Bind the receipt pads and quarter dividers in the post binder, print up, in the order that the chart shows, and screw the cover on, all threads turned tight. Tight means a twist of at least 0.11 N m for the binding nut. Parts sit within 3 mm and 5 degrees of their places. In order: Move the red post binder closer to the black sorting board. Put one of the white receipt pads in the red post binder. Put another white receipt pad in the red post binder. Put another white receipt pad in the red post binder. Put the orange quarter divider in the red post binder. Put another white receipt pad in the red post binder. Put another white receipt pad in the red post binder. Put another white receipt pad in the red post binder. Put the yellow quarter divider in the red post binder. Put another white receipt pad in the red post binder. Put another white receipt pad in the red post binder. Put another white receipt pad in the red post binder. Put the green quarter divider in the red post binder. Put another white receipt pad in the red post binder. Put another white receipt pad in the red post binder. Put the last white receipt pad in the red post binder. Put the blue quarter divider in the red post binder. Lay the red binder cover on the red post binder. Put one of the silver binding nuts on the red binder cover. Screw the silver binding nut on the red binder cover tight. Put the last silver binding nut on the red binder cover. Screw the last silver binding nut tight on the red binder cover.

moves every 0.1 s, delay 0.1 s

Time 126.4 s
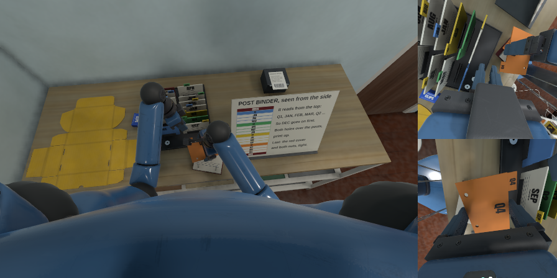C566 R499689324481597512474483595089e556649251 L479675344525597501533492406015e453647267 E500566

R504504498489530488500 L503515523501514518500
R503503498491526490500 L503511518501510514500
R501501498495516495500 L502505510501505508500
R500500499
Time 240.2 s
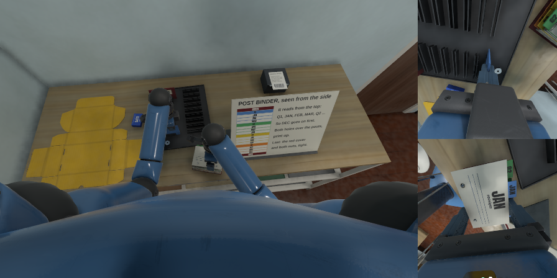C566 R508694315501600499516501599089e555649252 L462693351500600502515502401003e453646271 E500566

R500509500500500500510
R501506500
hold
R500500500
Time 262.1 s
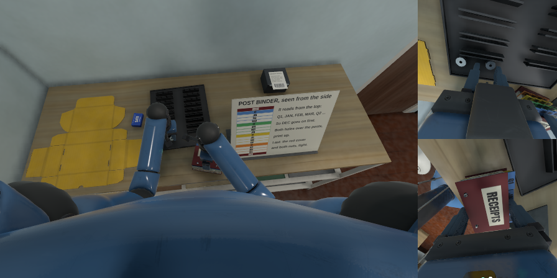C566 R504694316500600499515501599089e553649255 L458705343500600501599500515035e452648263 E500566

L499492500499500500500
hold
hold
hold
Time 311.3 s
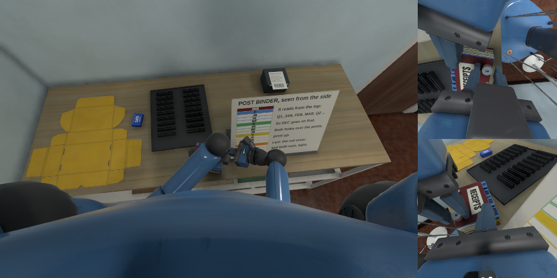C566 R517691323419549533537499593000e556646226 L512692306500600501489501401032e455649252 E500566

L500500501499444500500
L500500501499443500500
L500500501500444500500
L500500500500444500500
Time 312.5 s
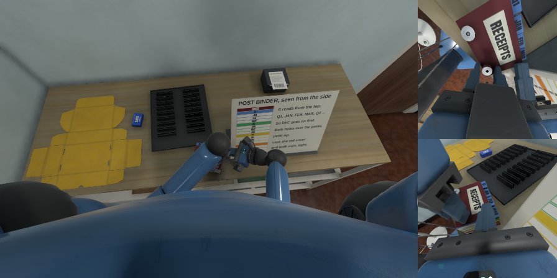C566 R517691323419549533537499593000e556646226 L512692306500600500564500577032e455649253 E500566

hold
hold
hold
L500500500500504500500
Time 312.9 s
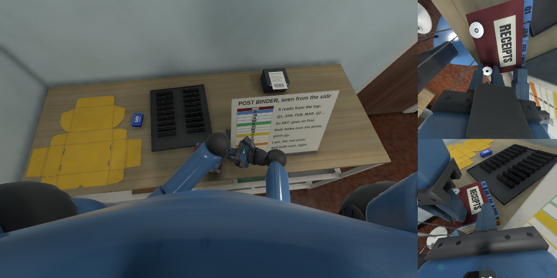C566 R517691323419549533537499593000e556646226 L512692306500600500556500583021e455649252 E500566

L500500500500524500500
L500500500500546500500
L500501500500555500500
L500501500500556500500
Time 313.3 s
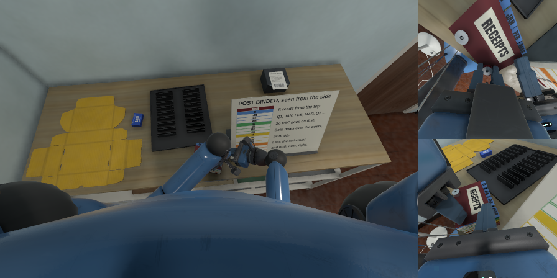C566 R517691323419549533537499593000e556646226 L512692306500600500587500549021e455649252 E500566

L500501501499556500500
L500501501499556500500
L500501500500556500500
L500501500500556500500
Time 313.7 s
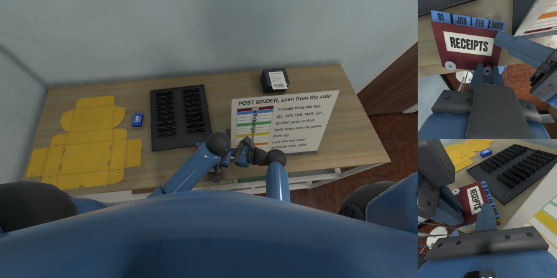C566 R517691323419549533537499593000e556646226 L512692306500600500594500466021e455649253 E500566

L500501500500556500500
L500501500500556500500
L500501501500557500500
L500501501500556500500
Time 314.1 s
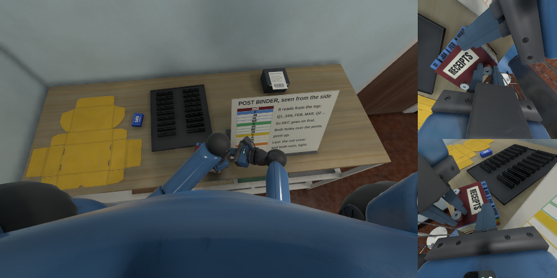C566 R517691323419549533537499593000e556646226 L512692306500600500546500411021e455649252 E500566

L500501501500556500500
L500501501500556500500
L500501501500556500500
L500501501500556500500
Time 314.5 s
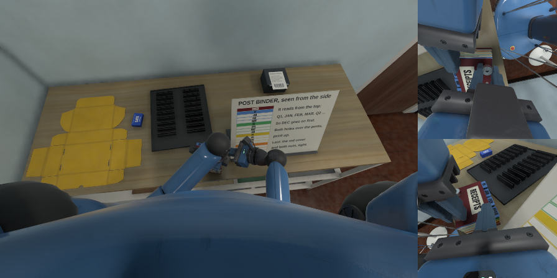C566 R517691323419549533537499593000e556646226 L512692306500600500453500412021e455649252 E500566

L500501501500557500500
L500501501500557500500
L500501501500556500500
L500501501500552500500
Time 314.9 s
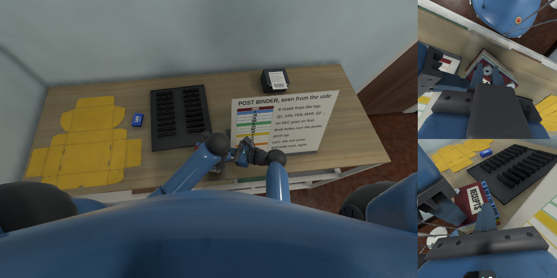C566 R517691323419549533537499593000e556646226 L512692306500600500402500479021e455649253 E500566

L500501501500532500500
L500501501500511500500
hold
hold
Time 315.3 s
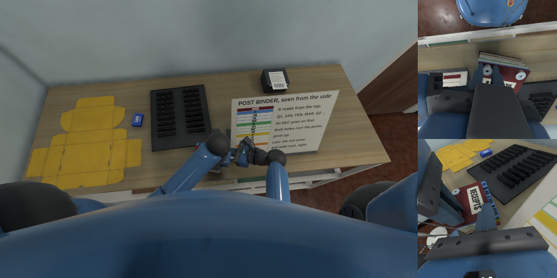C566 R517691323419549533537499593000e556646226 L512692306500600500402500518021e455649253 E500566

L500501501500500500510
hold
hold
hold
L500500500500495500500
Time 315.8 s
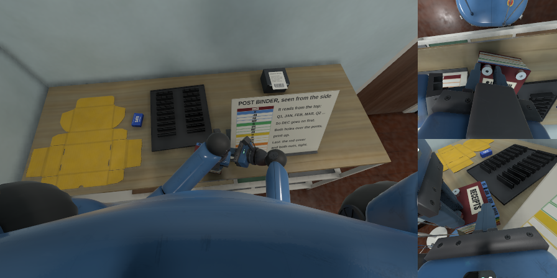C566 R517691323419549533537499593000e556646226 L512693306500600500402500519031e455649252 E500566

L500500500500476500500
L500500500500455500500
L500500500500445500500
L500500501500444500500
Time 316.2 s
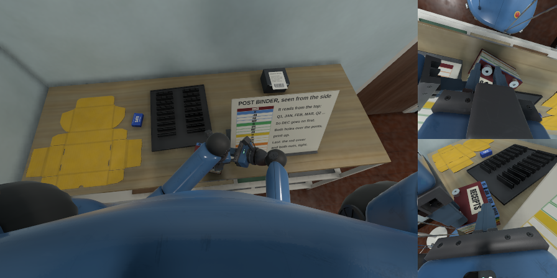C566 R517691323419549533537499593000e556646226 L512693306500600500404500472031e455649252 E500566

L500500501500444500500
L500499501500444500500
L500499500500444500500
L500500500500443500500
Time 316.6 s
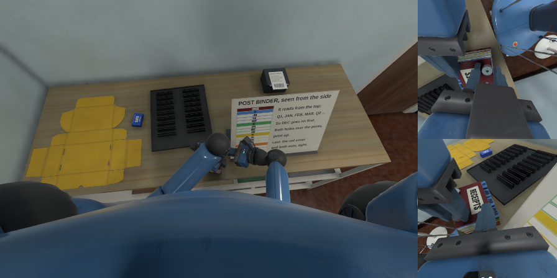C566 R517691323419549533537499593000e556646226 L512692306500600500458500409031e455649252 E500566

L500501500500443500500
L500500501500444500500
L500500501499444500500
L500500500499444500500
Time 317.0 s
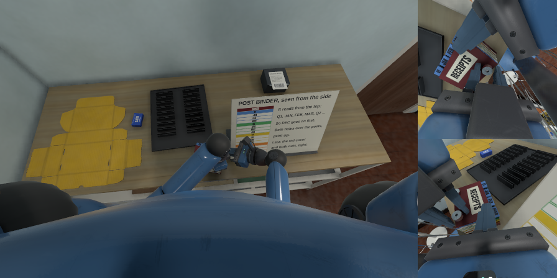C566 R517691323419549533537499593000e556646226 L512692306500600501541500409031e455649252 E500566

L500500500500444500500
L501500500500444500500
L500500500500444500500
L500500501500444500500
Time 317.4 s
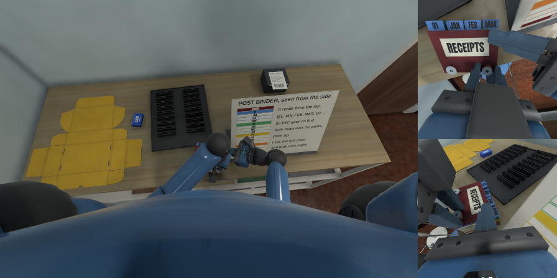C566 R517691323419549533537499593000e556646226 L512692306500600500596500472031e455649252 E500566

L500500501500444500500
L500500501500444500500
L500500500500444500500
L500500500500448500469
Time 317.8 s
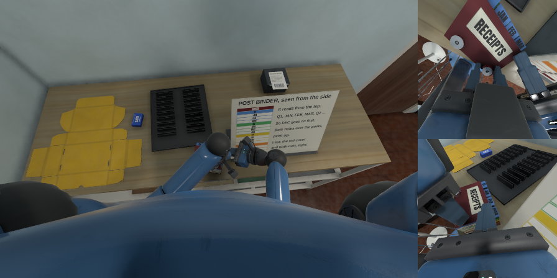C566 R517691323419549533537499593000e556646226 L512692306500600500584500554031e455649252 E500566

L500500500500467500500
hold
hold
L500500500500500500500
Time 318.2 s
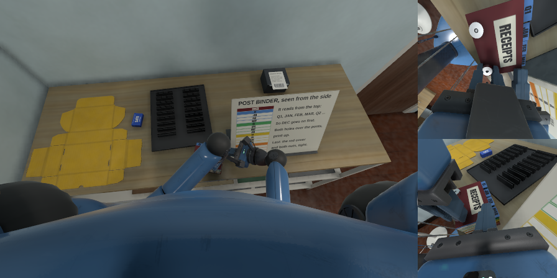C566 R517691323419549533537499593000e556646226 L512692306500600500556500583022e455649252 E500566

hold
L500500500500504500500
L500500500500524500500
L500500500500545500500
L500500500500554500500
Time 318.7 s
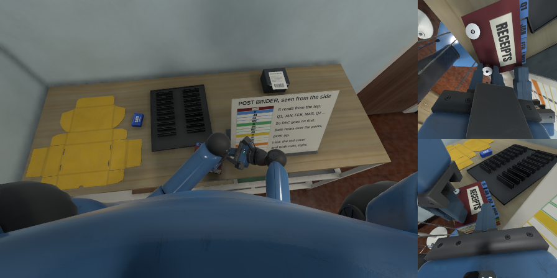C566 R517691323419549533537499593000e556646226 L512692306500600500568500573022e455649252 E500566

L500500500500556500500
L500500500500557500500
L500500500500556500500
L500500500500556500500
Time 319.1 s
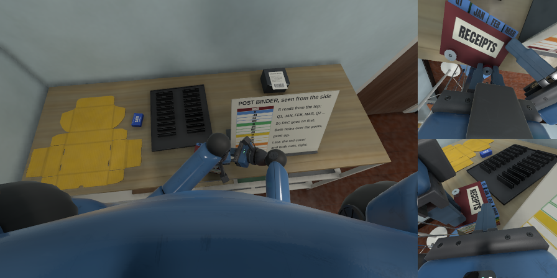C566 R517691323419549533537499593000e556646226 L512692306500600500600500497022e455649252 E500566

L500500500499557500500
L500500500499556500500
L500500500500556500500
L500500500500556500500
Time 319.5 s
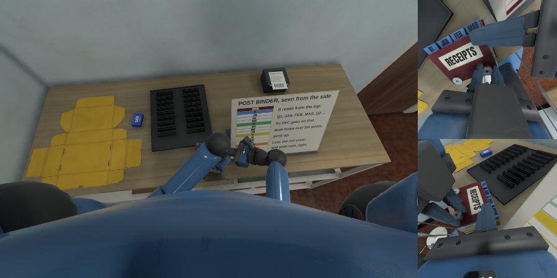C566 R517691323419549533537499593000e556646226 L512693306500600500571500430022e455649252 E500566

L500500500500556500500
L500500501500556500500
L500500501500556500500
L500500501500557500500
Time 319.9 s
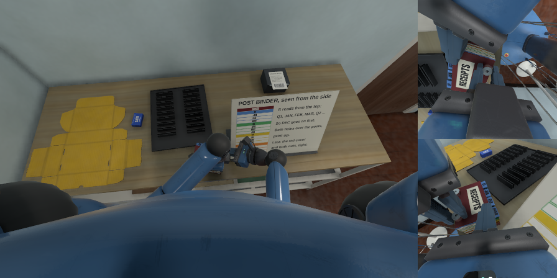C566 R517691323419549533537499593000e556646226 L512693306500600500483500401022e455649252 E500566

L500501501500557500500
L500501501500556500500
L500501501500556500500
L500501501500557500500
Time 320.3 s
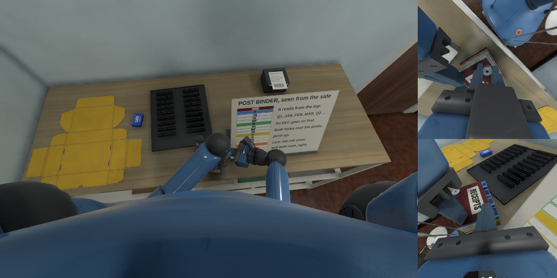C566 R517691323419549533537499593000e556646226 L512693306500600500414500449022e455649252 E500566

L500501501500552500500
L500501501500532500500
L500500501500511500500
hold
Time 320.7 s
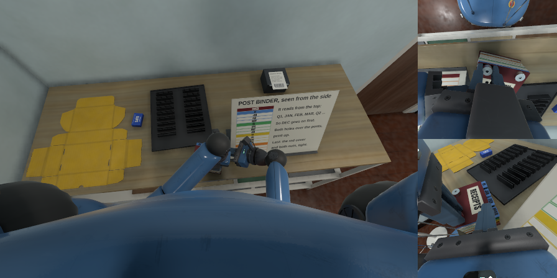C566 R517691323419549533537499593000e556646226 L512693306500600500401500517022e455649252 E500566

L500500501500500500500
L500500501500500500510
hold
hold
hold
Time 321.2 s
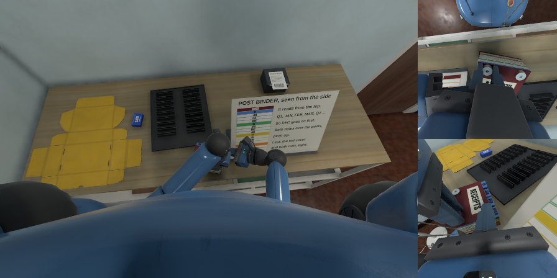C566 R517691323419549533537499593000e556646226 L512693306500600500402500518029e455649252 E500566

L500501500500496500500
L500501500500476500500
L500500500500455500500
L500500500500446500500
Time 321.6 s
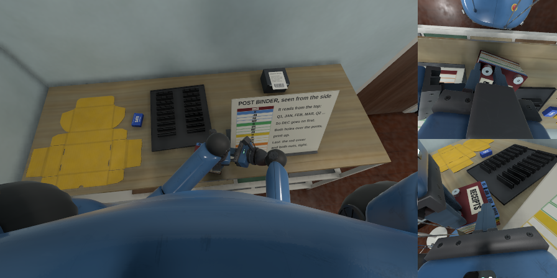C566 R517691323419549533537499593000e556646226 L512693306500600500400500493032e455649252 E500566

L500500500500444500500
L500500501500444500500
L500500501500444500500
L500500500500444500500
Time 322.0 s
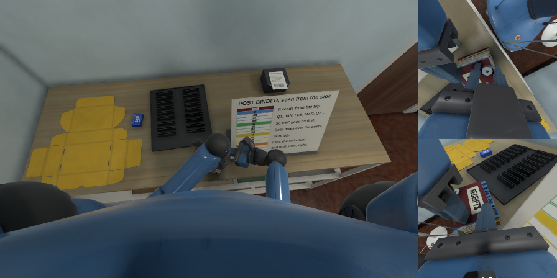C566 R517691323419549533537499593000e556646226 L512693306500600501439501420032e455649252 E500566

L500500500499444500500
L500500500499444500500
L500500501500443500500
L500500501500444500500
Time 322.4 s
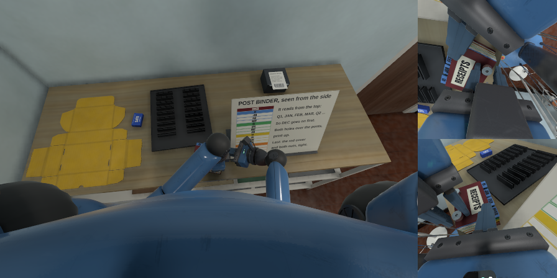C566 R517691323419549533537499593000e556646226 L512693306500600500521500402032e455649252 E500566

L500500500500444500500
L500500500500444500500
L500500500500444500500
L500500501500443500500
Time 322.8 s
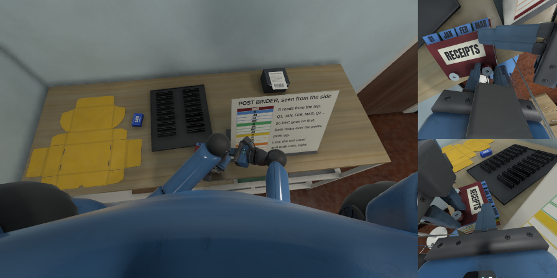C566 R517691323419549533537499593000e556646226 L512693306500600500588500452032e455649252 E500566

L500500501500444500500
L500500500500444500500
L500500500500444500500
L500500500500443500500
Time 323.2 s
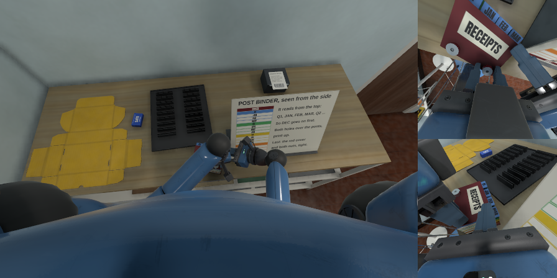C566 R517691323419549533537499593000e556646226 L512693306500600500597500525032e455649252 E500566

L500500501500447499468
L500500501500468499500
L500500500500489500500
hold
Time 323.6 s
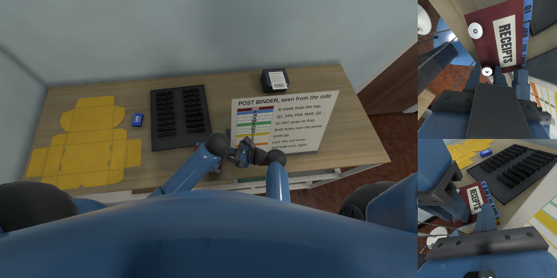C566 R517691323419549533537499593000e556646226 L512693306500600500556500583032e455649252 E500566

hold
hold
L500500500500504500500
L500500500500524500500
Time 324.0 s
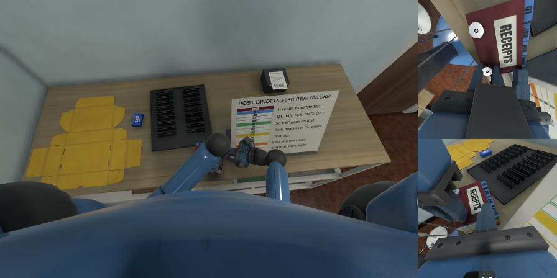C566 R517691323419549533537499593000e556646226 L512693306500600500557500582022e455649252 E500566

L500500500500546500500
L500500500499555500500
L500500500500556500500
L500500500500556500500
